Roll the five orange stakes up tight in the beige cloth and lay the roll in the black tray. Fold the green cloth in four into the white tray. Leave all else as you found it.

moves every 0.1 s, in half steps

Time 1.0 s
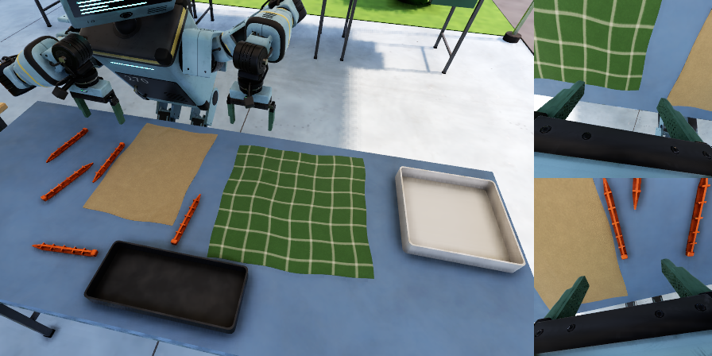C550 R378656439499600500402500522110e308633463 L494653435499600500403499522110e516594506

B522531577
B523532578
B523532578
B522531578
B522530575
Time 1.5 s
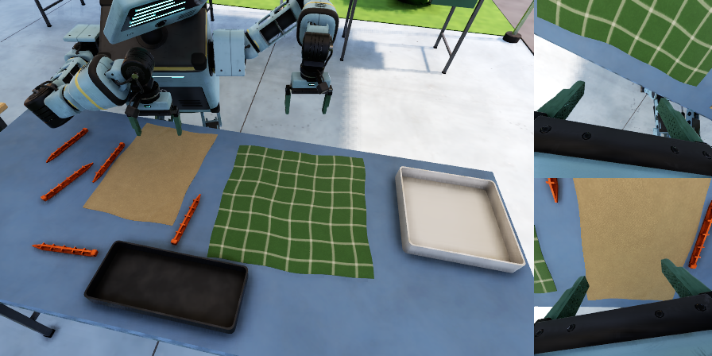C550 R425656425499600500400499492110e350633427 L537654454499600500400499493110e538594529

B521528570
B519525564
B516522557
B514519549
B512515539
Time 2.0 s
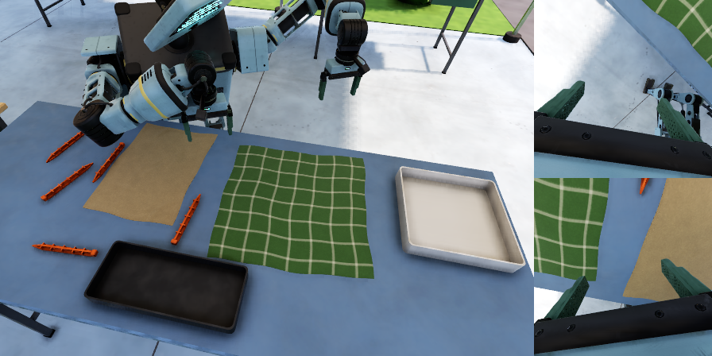C550 R461656424499600500404499471110e390633409 L564653477499600500404499471110e549594551

B509511528
B505507517
hold
hold
hold
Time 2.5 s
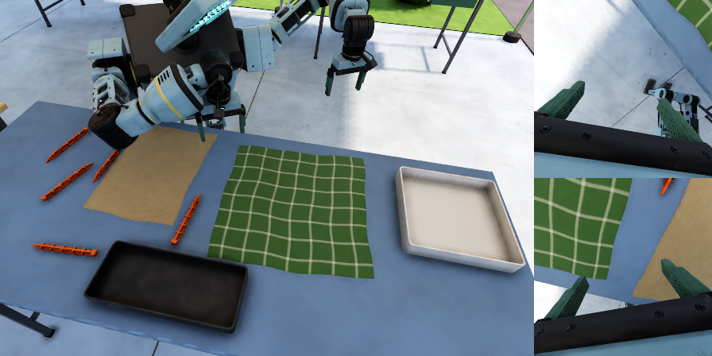C550 R468656425500600500406499467110e401633406 L568653482499600500405499467110e551594557

hold
hold
hold
hold
R494500500500502500460 L498500498500502500500
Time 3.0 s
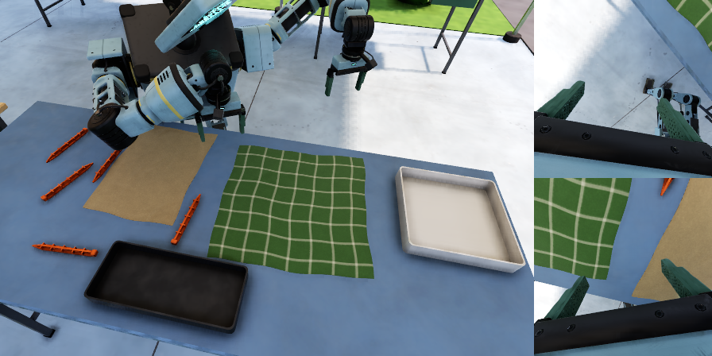C550 R468656425500600500406500467110e401633406 L568653482499600500405499467110e551594557

R470502496500506500460e465484490 L489500485500514500500
R439504490500512500460e423470479 L478502470500526500500
R403506484500520500460 L467502456500538500500
R379510482500526500469e356440488 L459502449500548500500
R369506481500528500500e333416505 L458498443500552500500
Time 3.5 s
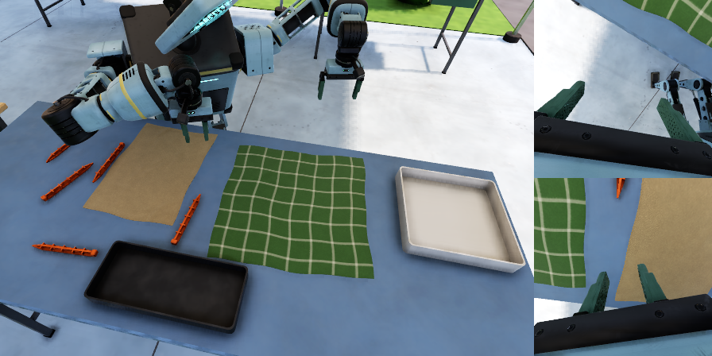C550 R445657421500600499401499483042e378625402 L561654472499600500400499499110e554595550

R361506481502530500500e339462513 L456502443500552500500
R361510481502530500500e352508518 L456504441500552500500
R361510479500530500500e354520530 L456504439500554500500
R361508479500528500500e357524545 L456502441500554500500
R361510479500528500500e362530559 L456502443498552500500
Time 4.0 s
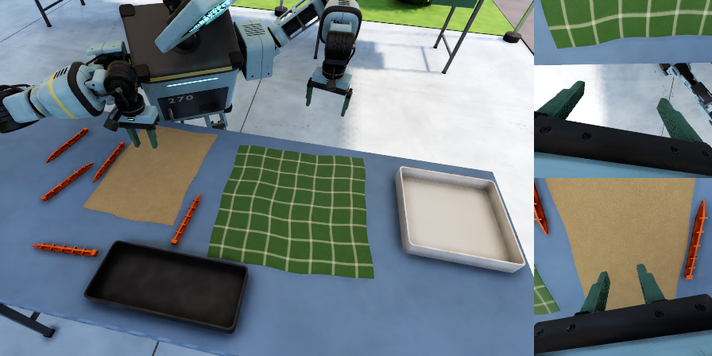C550 R408660416501600500401501510042e337624409 L549654456500600501412500547110e556591534

R359510479500530502500e367530573 L456502443498552500500
R361510479502530502500 L456502441500552502500
R361508479502530500500 L456502441500552500500
R361510479500528500500 L456504443500552500500
R367508479500528502500 L457502447498550500500e498510442
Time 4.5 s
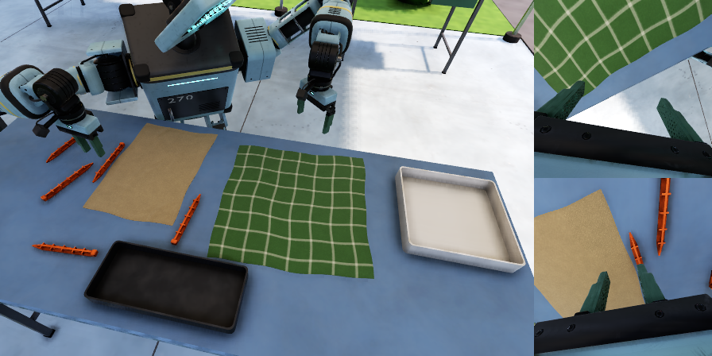C550 R371663410501600500407501537042e304633433 L537655440500600501445500583110e553587516

R379508482500526502500 L463502451498546502500e501516448
R407506486500520502500 L472502462500536502500e497510458
R435504490500514502500 L480502471500524500500e498508468
R466502494 L489502485500512500500e503510482
R488500495 L498500496500504500500
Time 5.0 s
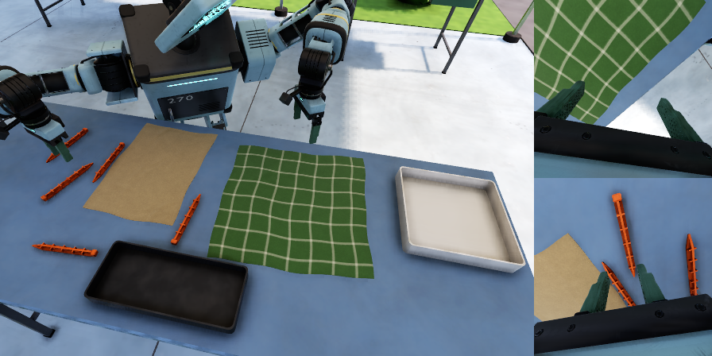C550 R352664407501600500413500549042e294638450 L531655433500600500467500594110e553590506

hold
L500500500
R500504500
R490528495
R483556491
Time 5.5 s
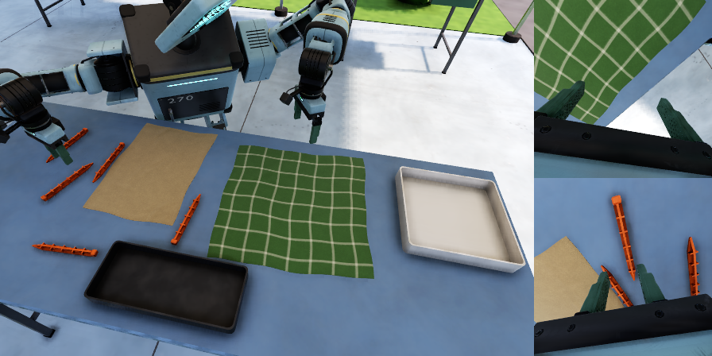C550 R351668406500600500413500549042e294638451 L532655433500600500467500594110e553591506

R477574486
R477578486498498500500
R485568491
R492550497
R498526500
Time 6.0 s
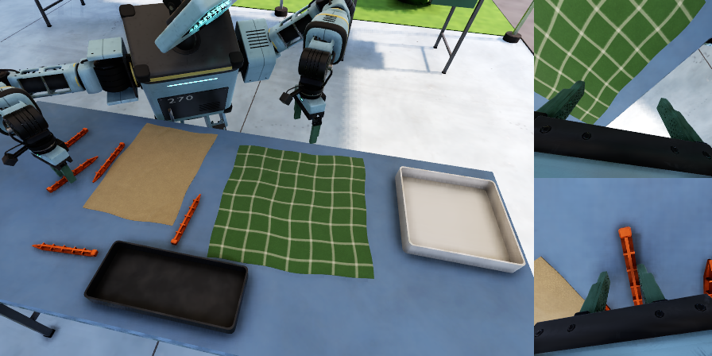C550 R347685404500600500412500548042e291640457 L532655433500600500467500594110e553591506

R500508500
hold
hold
R504474506
R507448516
R517442539
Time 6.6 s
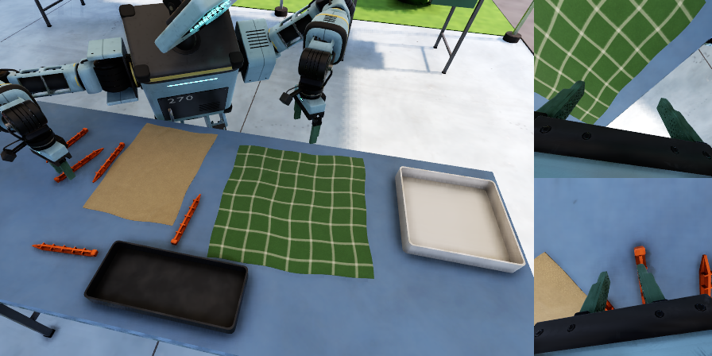C550 R347680406500600500412500548042e291640457 L532655433500600500467500594110e553591506

R528452560
R528462564
R522470554
R514482531
hold
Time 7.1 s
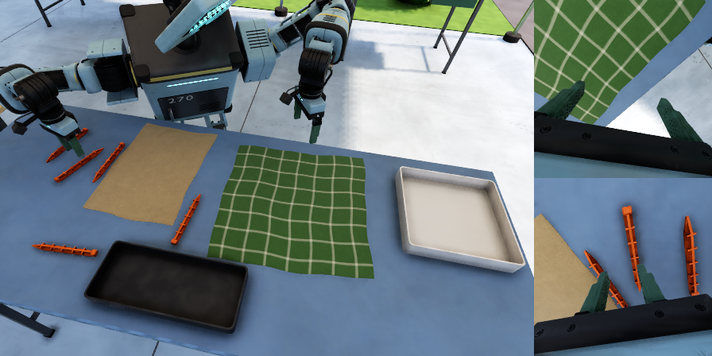C550 R353670419500600499413501548042e291639459 L532655433500600500467500594110e553591506

hold
hold
R490520505
R481542511500502500500e487512537
R477552513500504500500e489514543
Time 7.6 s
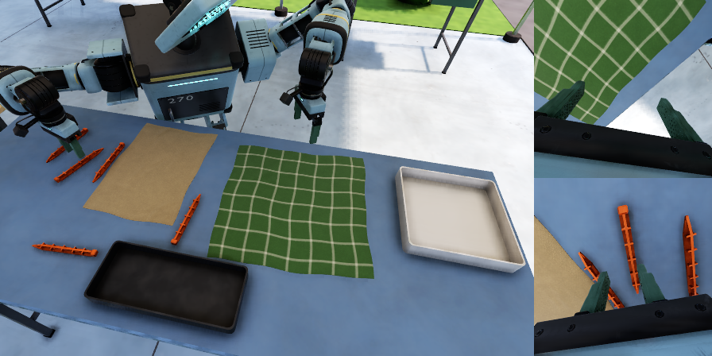C550 R351675421500600500413500549042e290640463 L532655433500600500467500594110e553591506

R481552509
R487548507
R494538504
R498520500
hold
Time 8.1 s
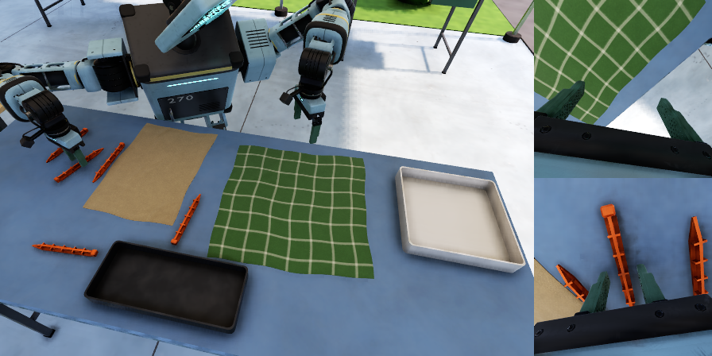C550 R348686422500600500413500550042e288641470 L532655433500600500467500594110e553590506

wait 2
R500502500
R500506500
R500508500
R500508500
R500510500
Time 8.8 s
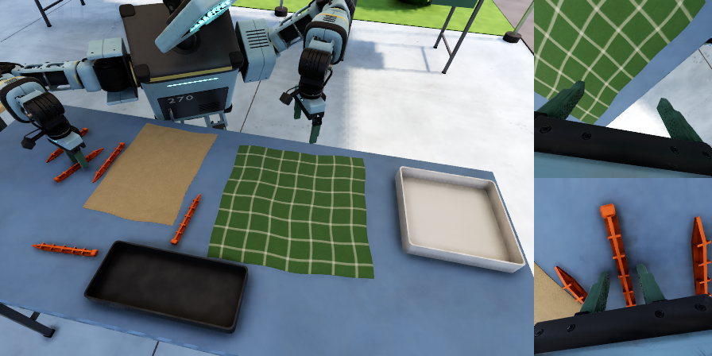C550 R349687422500600500413500550042e288641470 L532655433500600500467500594110e553590506

R500510500
R500508500
R500508500
R500510500
R500500500
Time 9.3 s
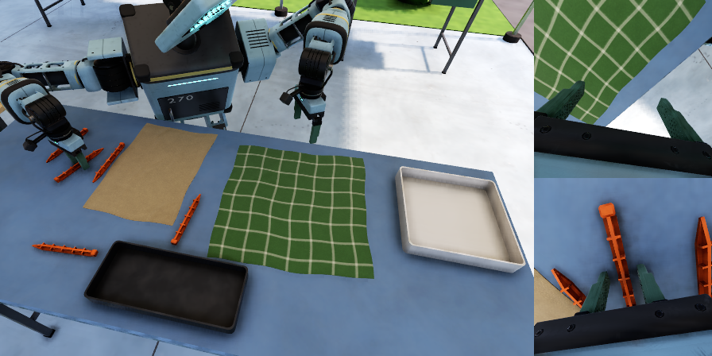C550 R349689422500600500413500550042e288641470 L532655433500600500467500594110e553590506

hold
hold
hold
hold
hold
R500496500
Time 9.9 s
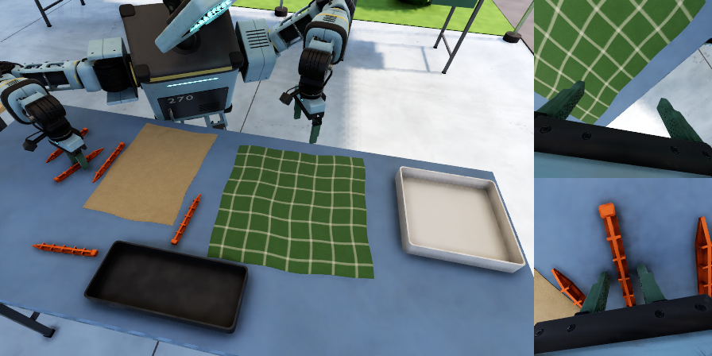C550 R349689422500600500413500550042e288641470 L532655433500600500467500594110e553590506

R500494500
R500494500
R500498500
hold
hold
R500498500500500500468
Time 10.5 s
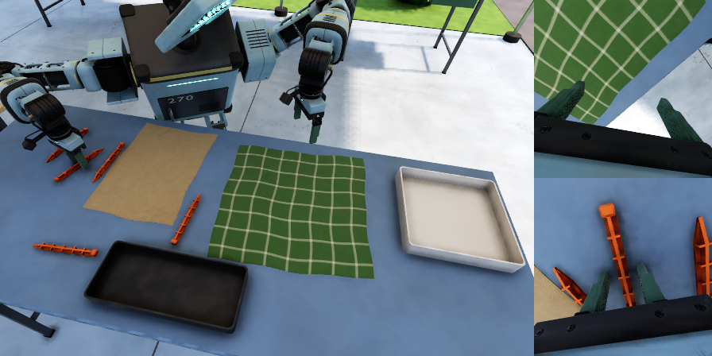C550 R349688422500600500413500550042e288641470 L532655433500600500467500594110e553590506

hold
R500498500
hold
hold
R502494500
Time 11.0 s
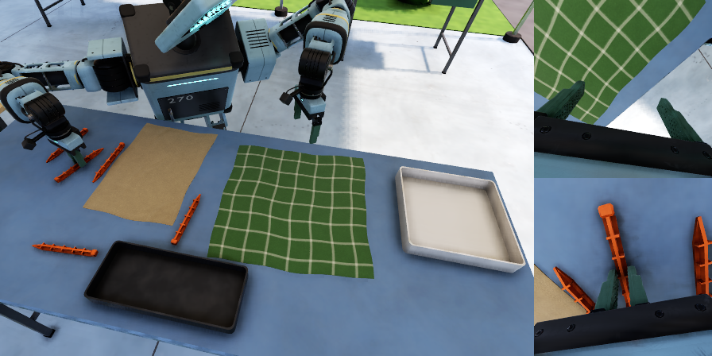C550 R349688422500600500413500550016e288641470 L532655433500600500467500594110e553590506

R506468498
R516442497
R539430493500492500500
R561432488502478500500
R573456485502450502500
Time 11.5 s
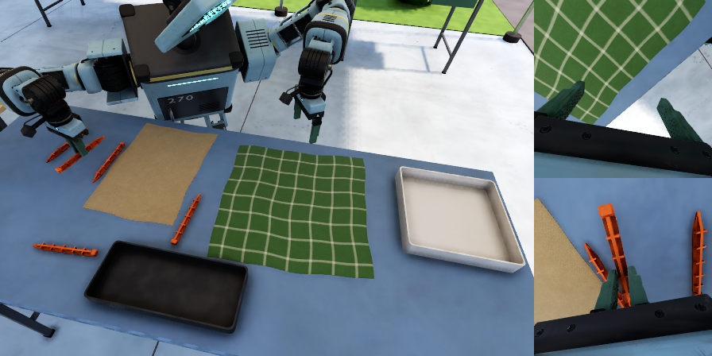C550 R358672420500600500408500539016e291639457 L532655433500600500467500594110e553590506

R577482483500424500500
R581496483500414500500
R585498484500412500500e556486410
R587498482500410500500e564486412
R587498482500412500500e568486418
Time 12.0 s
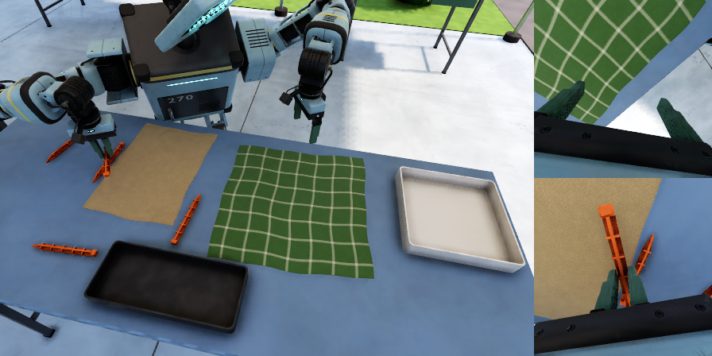C550 R379671416500600500405500468016e306635431 L532655433500600500467500594110e553590505

R587498482500412500500
R587498482500412498500
R583500483500414498500
R577498485498420498500
R561498488498438500500e557492464
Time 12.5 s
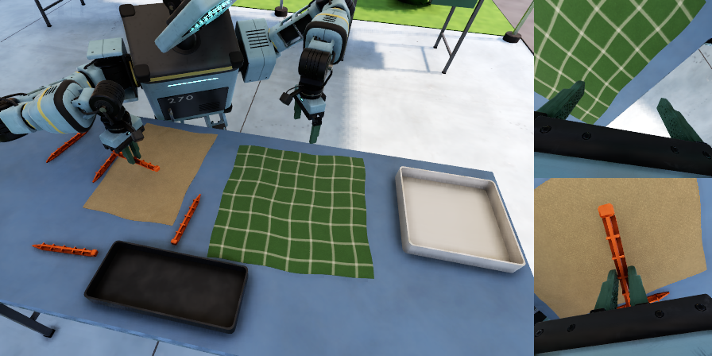C550 R403670411500600500463500407016e326635413 L532655433500600500467500594110e553590505

R543498491500456500500e542494477
R522498495500476500500
hold
hold
hold
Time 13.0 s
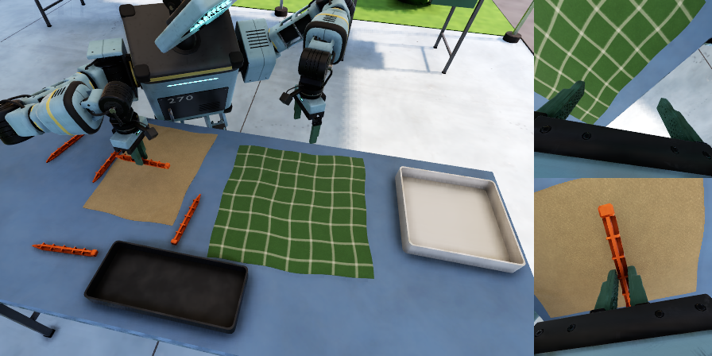C550 R407670410500600500477500403016e332634410 L532655433500600500467500594110e553590506

R499526508
R499552516
R497564518500502500500
R497562516
R497550512
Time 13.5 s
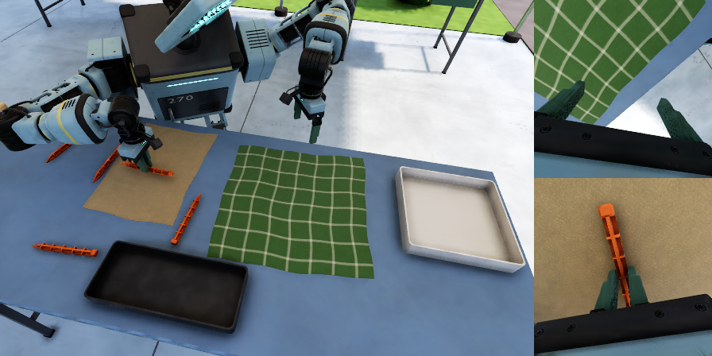C550 R407682414500600500476500403016e331640410 L532655433500600500467500594110e553591506

R500536506
R500520502
hold
hold
hold
R500500498500500500510
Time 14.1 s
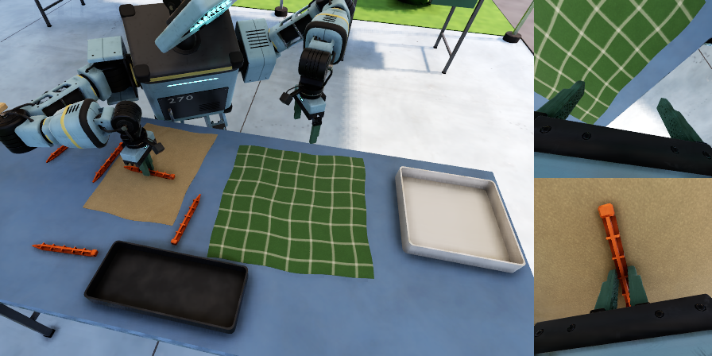C550 R406687415500600500476500403016e330643411 L532655433500600500467500594110e553591506

R500500498500500500507
hold
hold
R502486500
R502462498e502474498
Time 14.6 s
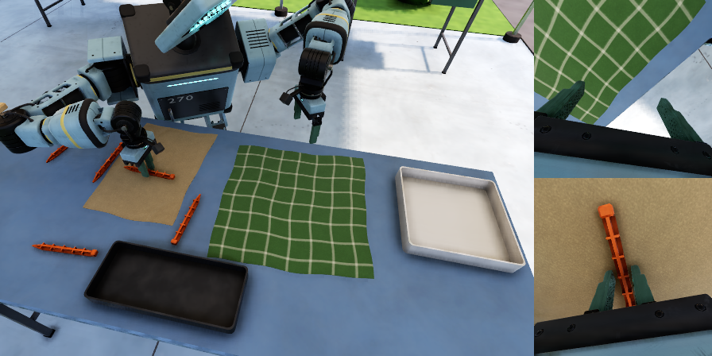C550 R407686414500600500476500403026e330642410 L532655433500600500467500594110e553591506

R511440485
R527426462
R538436446500484500500
R542462443500456500500
R544486437500434500500
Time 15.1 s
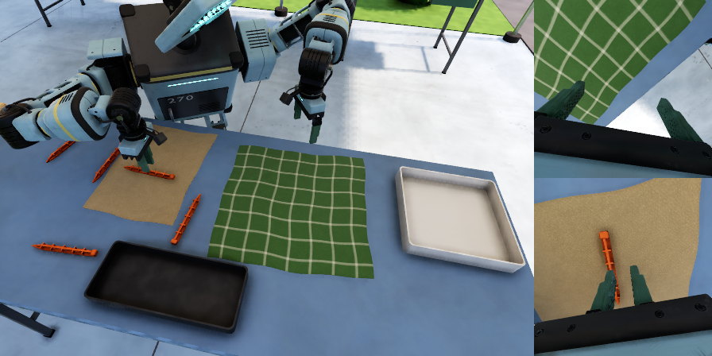C550 R414671404500600500491500400023e339635407 L532655433500600500467500594110e553590505

R549496429500424500500e547486483
R553500425498422500500e551476485
R555498423498420500500e561488484
R555500423498418500500e567496484
R553500421498418498500
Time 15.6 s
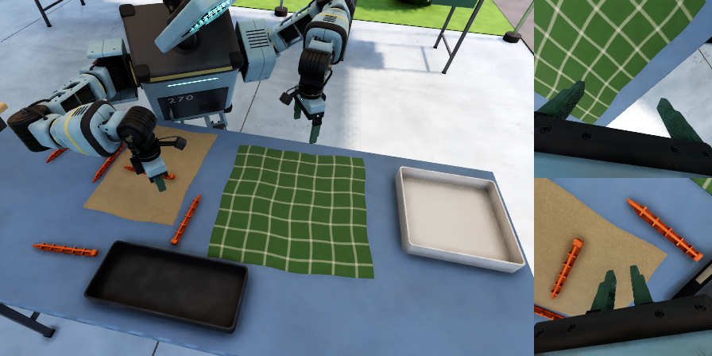C550 R428671384499600501560501420023e355632402 L532655433500600500467500594110e553591505

R553500423498422498500
R549500429498426500500
R542500441498438500500
R533500456498454498500
R520500471498472498500
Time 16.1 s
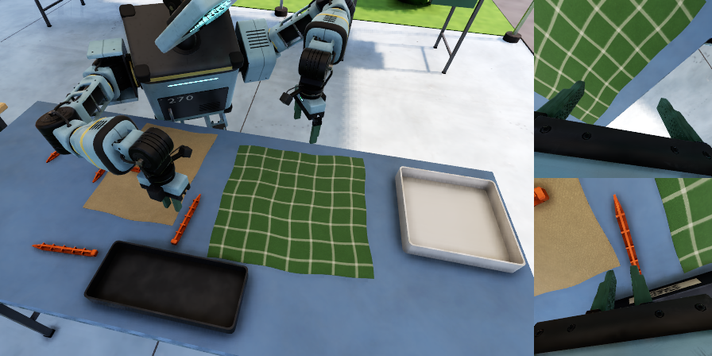C550 R439670368500600501594501466023e372632400 L532655433500600500467500594110e553590506

R507500486498488500500
hold
hold
R511518515498500500519
R518536529500498500500
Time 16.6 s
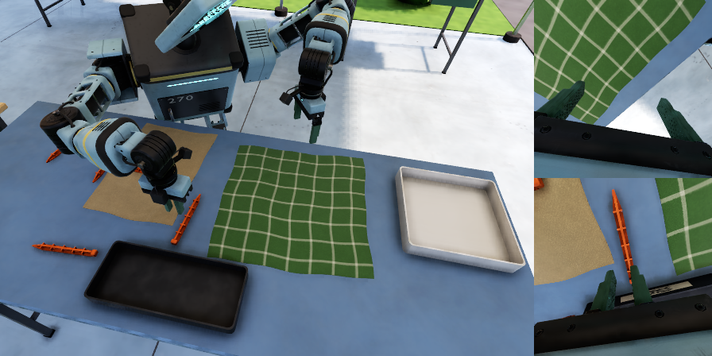C550 R441670366500600500597500474023e374633400 L532655433500600500467500594110e553590506

R518548529500498500500e498520498
R511546519e492518499
R505542510e494518500
R502538502
R500534500
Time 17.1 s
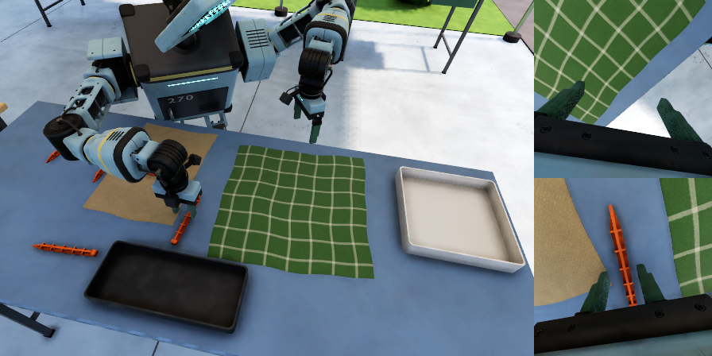C550 R444683371500600500597500475042e373638400 L532655433500600500467500594110e553590506

R500532500
R500518500
R500506500
hold
hold
R500502500500500500468
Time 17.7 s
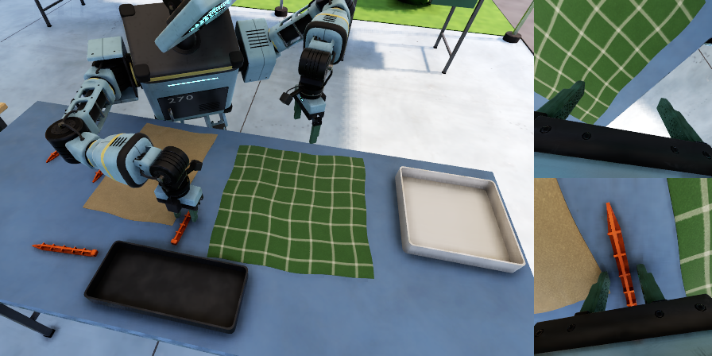C550 R444688371500600500597500475042e373640400 L532655433500600500467500594110e553590506

hold
R500502500
hold
hold
R500496500
R500476500
